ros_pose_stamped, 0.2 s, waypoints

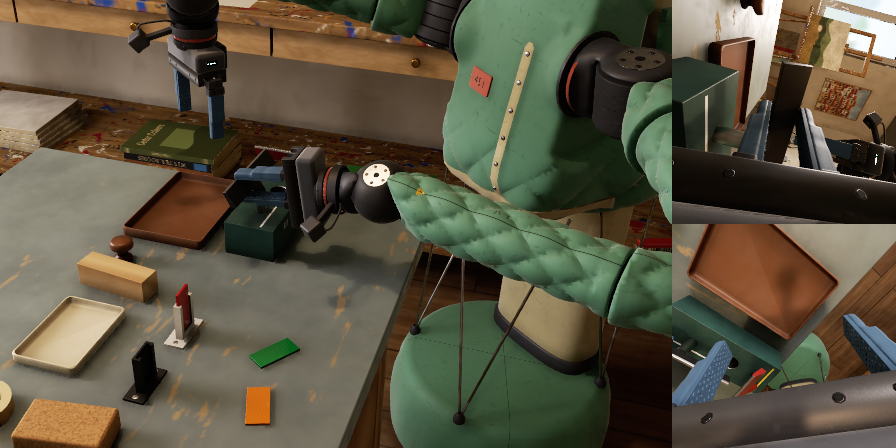R 719 -81 155, 0 0 -100, 0 -100 0, 110. L 724 83 110, 62 -77 -15, 9 -11 99, 26. Camera 1192 1016 682, -48 -71 -52, -84 54 3
right_pose: {position: {x: 0.7194, y: -0.0815, z: 0.1554}, orientation: {x: 1.000, y: 0.000, z: -0.001, w: 0.001}}
right_gripper: {position: 0.1100}
left_pose: {position: {x: 0.7245, y: 0.0833, z: 0.1104}, orientation: {x: 0.714, y: 0.252, z: 0.216, w: 0.616}}
left_gripper: {position: 0.0256}

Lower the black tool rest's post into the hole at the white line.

right_pose: {position: {x: 0.7195, y: -0.0819, z: 0.1556}, orientation: {x: 1.000, y: 0.000, z: 0.000, w: 0.001}}
left_pose: {position: {x: 0.7243, y: 0.0814, z: 0.1002}, orientation: {x: 0.722, y: 0.258, z: 0.211, w: 0.607}}
left_gripper: {position: 0.0181}
